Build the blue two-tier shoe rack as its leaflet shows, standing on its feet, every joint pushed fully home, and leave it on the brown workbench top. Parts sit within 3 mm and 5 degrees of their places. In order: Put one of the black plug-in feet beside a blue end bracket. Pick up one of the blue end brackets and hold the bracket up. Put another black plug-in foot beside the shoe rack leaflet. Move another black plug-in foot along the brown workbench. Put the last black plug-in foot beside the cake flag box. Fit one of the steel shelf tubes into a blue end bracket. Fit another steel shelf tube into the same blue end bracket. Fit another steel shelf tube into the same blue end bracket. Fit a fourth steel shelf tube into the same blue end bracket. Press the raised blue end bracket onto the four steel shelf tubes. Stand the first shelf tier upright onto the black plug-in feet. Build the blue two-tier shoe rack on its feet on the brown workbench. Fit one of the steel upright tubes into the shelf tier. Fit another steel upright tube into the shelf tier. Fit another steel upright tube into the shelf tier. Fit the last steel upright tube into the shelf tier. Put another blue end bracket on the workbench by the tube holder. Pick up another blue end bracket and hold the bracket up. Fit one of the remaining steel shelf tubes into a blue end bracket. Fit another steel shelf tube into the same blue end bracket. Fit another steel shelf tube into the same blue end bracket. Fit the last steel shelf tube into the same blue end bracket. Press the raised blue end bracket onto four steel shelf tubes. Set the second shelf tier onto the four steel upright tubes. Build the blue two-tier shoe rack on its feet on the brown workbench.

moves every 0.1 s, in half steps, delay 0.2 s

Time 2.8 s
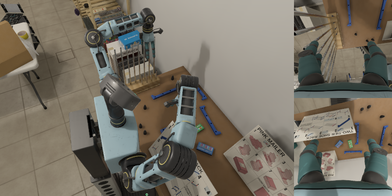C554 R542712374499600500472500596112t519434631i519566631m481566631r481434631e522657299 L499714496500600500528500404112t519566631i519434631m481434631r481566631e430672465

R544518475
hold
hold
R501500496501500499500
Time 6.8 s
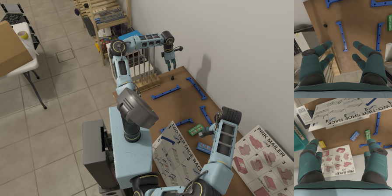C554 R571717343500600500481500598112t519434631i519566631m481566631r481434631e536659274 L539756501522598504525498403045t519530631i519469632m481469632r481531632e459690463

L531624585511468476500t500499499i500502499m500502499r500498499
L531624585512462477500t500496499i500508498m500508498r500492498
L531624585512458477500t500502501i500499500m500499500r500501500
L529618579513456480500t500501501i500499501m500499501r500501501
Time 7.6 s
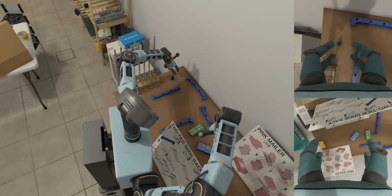C554 R571717343500600500481500598112t519434631i519566631m481566631r481434631e536659274 L549793527536590526560498420039t519528631i519472631m481472631r481528631e469718470

L504520511
hold
hold
hold
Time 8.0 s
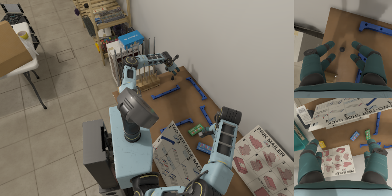C554 R571717343500600500481500598112t519434631i519566631m481566631r481434631e536659274 L550797530535589530565500424040t519528631i519472631m481472631r481528631e471724470

hold
hold
L497496498
L495494496
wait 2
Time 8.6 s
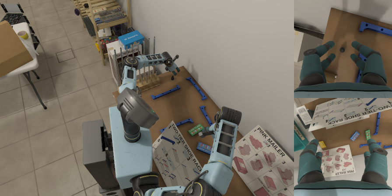C554 R571717343500600500481500598112t519434631i519566631m481566631r481434631e536659274 L550797530535588530565500424040t519528631i519472631m481472631r481528631e471724470

hold
hold
L500506497
L500516500
L502532501501498498500
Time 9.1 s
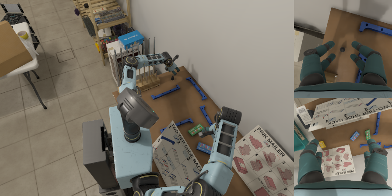C554 R571717343500600500481500598112t519434631i519566631m481566631r481434631e536659274 L550797530535588530565500424040t519528631i519472631m481472631r481528631e471724470

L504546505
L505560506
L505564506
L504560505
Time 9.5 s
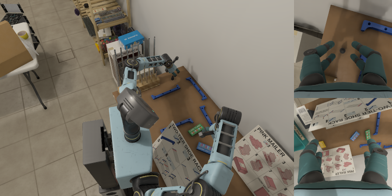C554 R571717343500600500481500598112t519434631i519566631m481566631r481434631e536659274 L550804531536588531566500425039t519528631i519472631m481472631r481528631e474730469

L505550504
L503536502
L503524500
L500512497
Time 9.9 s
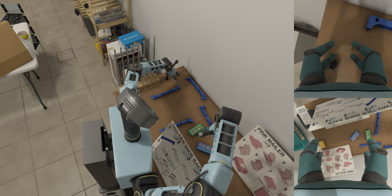C554 R571717343500600500481500598112t519434631i519566631m481566631r481434631e536659274 L551813532536588531566500425039t519528631i519472631m481472631r481528631e478737467

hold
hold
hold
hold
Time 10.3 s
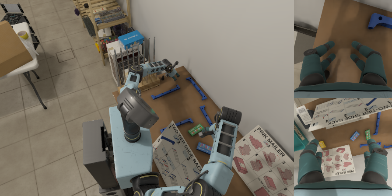C554 R571717343500600500481500598112t519434631i519566631m481566631r481434631e536659274 L551815532536588531566500425039t519528631i519472631m481472631r481528631e479739466

L497488498
L495474496
L493452492
L488432489502500501500
L480414483501502506500
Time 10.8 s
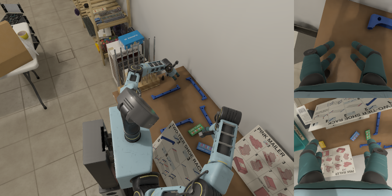C554 R571717343500600500481500598112t519434631i519566631m481566631r481434631e536659274 L551810532536588531566500425039t519528631i519472631m481472631r481528631e477736467

L468406476502504511500
L457414471502508517500
L449430467502508521500
L450454470501508523500
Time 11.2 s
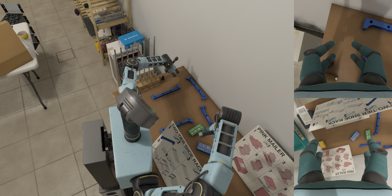C554 R571717343500600500481500598112t519434631i519566631m481566631r481434631e536659274 L546797528531590532564505424039t519528631i519472631m481472631r481528631e470722470

L453474475499506522500
L468490483
L482496491
hold
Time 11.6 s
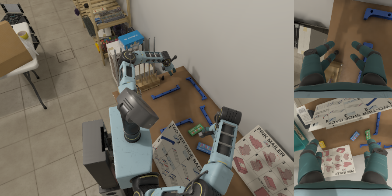C554 R571717343500600500481500598112t519434631i519566631m481566631r481434631e536659274 L540793525523592532561512422039t519528631i519472631m481472631r481528631e467712470

hold
hold
B500501499
B498505490
B495512473
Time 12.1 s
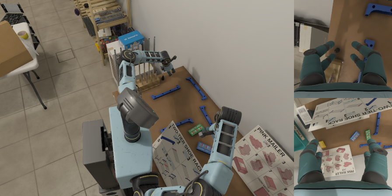C554 R571717343500600500481500598112t519434631i519566631m481566631r481434631e536659274 L539793525522593531561512421039t519528631i519472631m481472631r481528631e467712470

B492519456
B490524444
B490526440
B491525443
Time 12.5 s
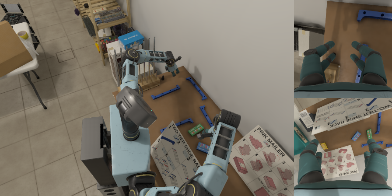C554 R567717338500600500490500600112t519434631i519566631m481566631r481434631e523659273 L553793523525593529553512416039t519528631i519472631m481472631r481528631e478712476

L499498497502500501500 B492521454
B494513470
L498496495 B498505488
R497500492
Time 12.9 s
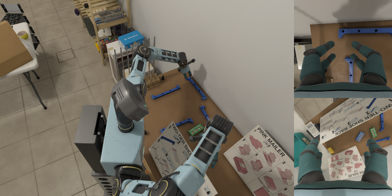C554 R560717333500600500506500600112t519434631i519566631m481566631r481434631e508659275 L575793517529593525539512409039t519528631i519472631m481472631r481528631e492712482

hold
hold
hold
hold
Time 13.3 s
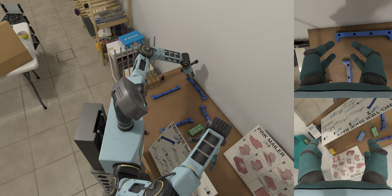C554 R560717331500600501507499600112t519434631i519566631m481566631r481434631e508659274 L576792516529592525538513409039t519528631i519472631m481472631r481528631e493712482

hold
hold
L497498497
L487500501497498501500
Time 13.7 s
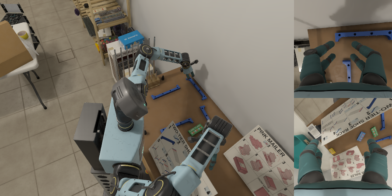C554 R560717332500600500507500600112t519434631i519566631m481566631r481434631e508659275 L576793517529593525538513408039t519528631i519472631m481472631r481528631e493712482

L472504506493496506500
L449508514489492511500
L425510522484488518500
L400512529480486522500
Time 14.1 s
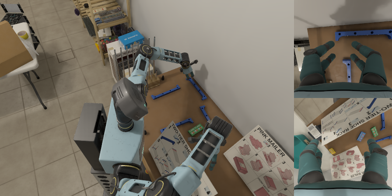C554 R560717332500600500507500600112t519434631i519566631m481566631r481434631e508659275 L574793517527593523539511409039t519528631i519472631m481472631r481528631e492710482

L384512538477488525500
L375510543474490526500
L374510547474494526500
L381508545477498525500
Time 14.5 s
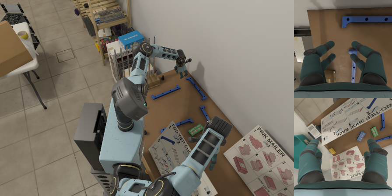C554 R560717332500600500507500600112t519434631i519566631m481566631r481434631e508659275 L555796523512598512545506411039t519528631i519472631m481472631r481528631e491706481

L394508540480502522500
L417506530486502518500
L440504521491502512500
L465502512495502507500
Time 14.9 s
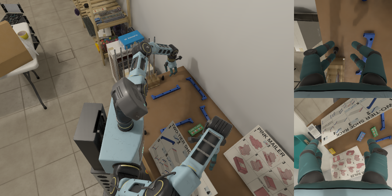C554 R560717332500600500507500600112t519434631i519566631m481566631r481434631e508659275 L538798530500600501545501411039t519528631i519472631m481472631r481528631e490706481

hold
hold
hold
hold
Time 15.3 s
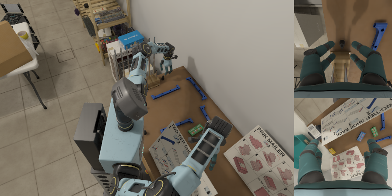C554 R560717332500600500507500600112t519434631i519566631m481566631r481434631e508659275 L534798532497600499544500410039t519528631i519472631m481472631r481528631e490707482

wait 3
L497498497
hold
hold
L499498497
hold
hold
L498508499
L498518499
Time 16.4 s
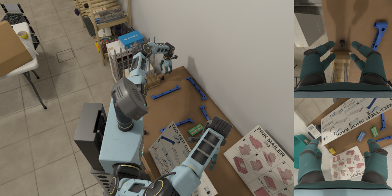C554 R560717332500600500507500600112t519434631i519566631m481566631r481434631e508659275 L534798531497600499544500410039t519528631i519472631m481472631r481528631e490707482

L498536499
L498550499
L497562501
L497568501
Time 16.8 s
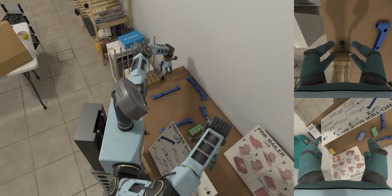C554 R560717332500600500507500600112t519434631i519566631m481566631r481434631e508659275 L534805532497600498544500410039t519528631i519472631m481472631r481528631e491711482

L498562499
L498552499
L499538497
L498524499
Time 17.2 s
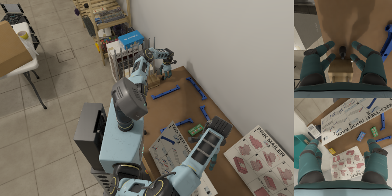C554 R560717332500600500507500600112t519434631i519566631m481566631r481434631e508659275 L534814532497600498544500410039t519528631i519472631m481472631r481528631e493720482

L498512499
hold
hold
hold
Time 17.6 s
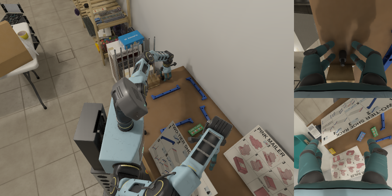C554 R560717332500600500507500600112t519434631i519566631m481566631r481434631e508659275 L534817532497600498544500410039t519528631i519472631m481472631r481528631e494724481

Lt500495500i500506500m500506500r500495500
hold
Lt500495500i500506500m500506500r500495500
Lt500495500i500506500m500506500r500495500
Lt500495500i500506500m500506500r500495500
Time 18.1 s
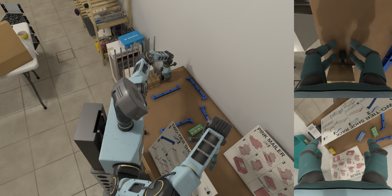C554 R560717332500600500507500600112t519434631i519566631m481566631r481434631e508659275 L534817532497600499544500410029t519523631i519477631m481477631r481524631e494724481

Lt500495500i500506500m500506500r500494500
Lt500495500i500506500m500506500r500495500
Lt500495500i500506500m500506500r500494500
Lt500495500i500506500m500501500r500499500
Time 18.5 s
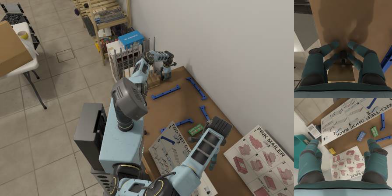C554 R560717332500600500507500600112t519434631i519566631m481566631r481434631e508659275 L534817532497600499544500410017t519517631i519484631m481483632r481518632e494724481

Lt500495500i500506500m500500499r500500499
Lt500495500i500506500
Lt500495500i500506500
Lt500495500i500505500
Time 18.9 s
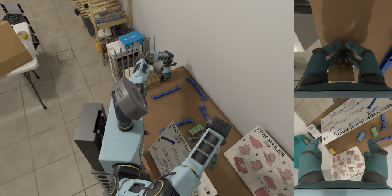C554 R560717332500600500507500600112t519434631i519566631m481566631r481434631e508659275 L534817532497600499544500410002t519510631i519492631m481483631r481519631e494724481

Lt500495500
Lt500498499i500505498m500505499r500495499
Lt500498498i500505497m500506498r500494498
L498496499
L498488499
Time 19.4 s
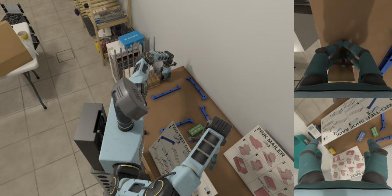C554 R560717332500600500507500600112t519434631i519566631m481566631r481434631e508659275 L534817532497600499544500410000t519507631i519495631m481484631r481518631e494724481

L499476497t500498499
L500458496
L504444491499500502500
L516438481
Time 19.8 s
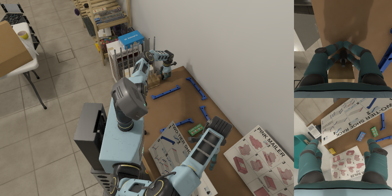C554 R560717332500600500507500600112t519434631i519566631m481566631r481434631e508659275 L534813532497600499544500410000t519508631i519495631m481484631r481518631e493721481

L531442465497502503500
L550458438497506503500
L565476416497510503500
L576490395497516503500
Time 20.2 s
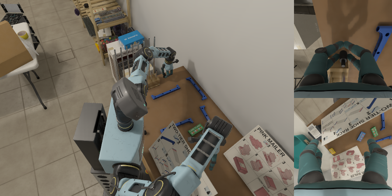C554 R560717332500600500507500600112t519434631i519566631m481566631r481434631e508659275 L540805526495600498543500409000t519508631i519495631m481484631r481518631e492714482

L580496379497520501500
L578498369498522499500
L572498367500524496500
L563498374502524494500
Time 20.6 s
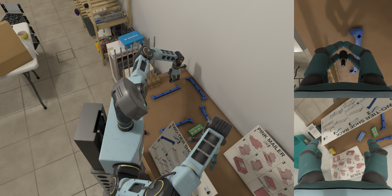C554 R560717332500600500507500600112t519434631i519566631m481566631r481434631e508659275 L551805510493600497534500406000t519508631i519495631m481484631r481518631e493715482

L553500388502522494500t500499499
L537502411501516496500
L525504437500512496500
L513502462
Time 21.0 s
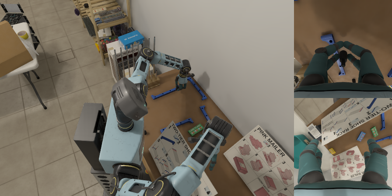C554 R560717332500600500507500600112t519434631i519566631m481566631r481434631e508659275 L561805491495600499522500402000t519508630i519495631m481484631r481518631e494718481

hold
hold
L499498497
hold
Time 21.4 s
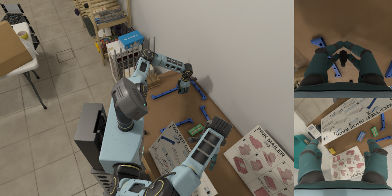C554 R560717332500600500507500600112t519434631i519566631m481566631r481434631e508659275 L563806486497600499519500402000t519508630i519495631m481484631r481518631e495719481

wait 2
Lt500497500
hold
Lt500497499
hold
L498504499502500501500t500498499
L498510499
L498522499501500503500t500499499
L498534499
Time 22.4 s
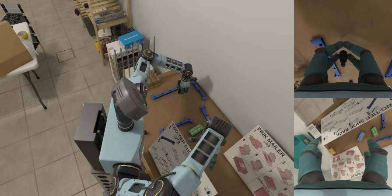C554 R560717332500600500507500600112t519434631i519566631m481566631r481434631e508659275 L563806487496600499519500402000t519508631i519495631m481484631r481518631e495720481

L497544501501500503500
L497546501501500503500
L497540501
L498530499
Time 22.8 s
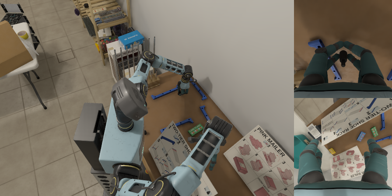C554 R560717332500600500507500600112t519434631i519566631m481566631r481434631e508659275 L563812487495600500519501402000t519508630i519495631m481484631r481518631e496725480

L498520499
hold
L498504499
hold
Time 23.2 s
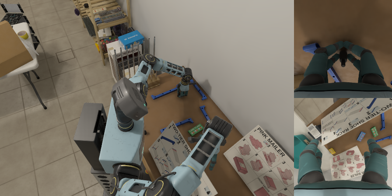C554 R560717332500600500507500600112t519434631i519566631m481566631r481434631e508659275 L563817487494600500519501402000t519508630i519495631m481484631r481518631e497728480

Lt500497500
hold
hold
Lt500498499
Lt500499499i500502499m500504499r500496499
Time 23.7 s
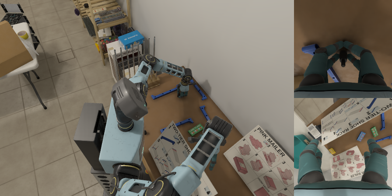C554 R560717332500600500507500600112t519434631i519566631m481566631r481434631e508659275 L563818487494600500519501402000t519508631i519495631m481484631r481518631e497729480

Lt500506500i500494500m500499500r500501500
Lt500515500i500483500m500492500r500506500
Lt500518500i500479500m500489500r500509500
Lt500513500
Li500491500
hold
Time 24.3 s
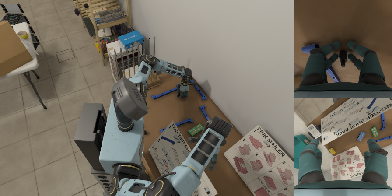C554 R560717332500600500507500600112t519434631i519566631m481566631r481434631e508659275 L563818487494600500519501402028t519523631i519479631m481476631r481524631e497728480

hold
L497496497
L499488497
L498474499
L498454499
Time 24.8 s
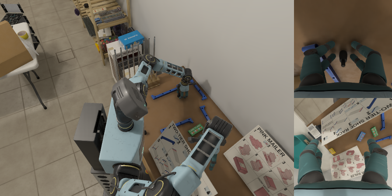C554 R560717332500600500507500600112t519434631i519566631m481566631r481434631e508659275 L563817487494600500519501402037t519527631i519473631m481473631r481527631e497728480

L497432497
L495412491
L488398482
L477390465
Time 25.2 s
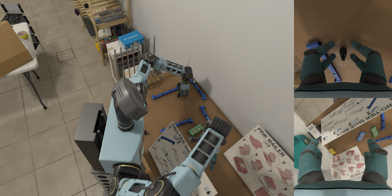C554 R560717332500600500507500600112t519434631i519566631m481566631r481434631e508659275 L563810487495600500519501402037t519527631i519473631m481473631r481527631e496722481

L461388446
L445390422498500499500e451390493
L434400407
L431414404498500499500
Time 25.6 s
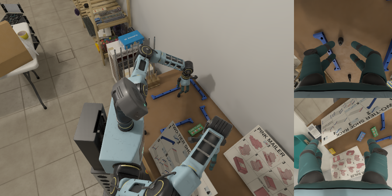C554 R560717332500600500507500600112t519434631i519566631m481566631r481434631e508659275 L558791480495600501519501402037t519527631i519473631m481473631r481527631e490706481

L436432412498500499500
L447450432
L465466452
L481480473
